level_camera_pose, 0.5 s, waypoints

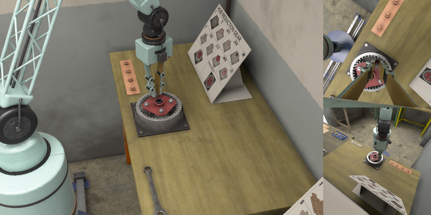R -38 1039 1324, 0 100 0, 80 0 60, 17. Camera 1938, -1 65 76, 100 1 0
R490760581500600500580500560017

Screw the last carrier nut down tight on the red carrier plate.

R492760581501600500599499485013
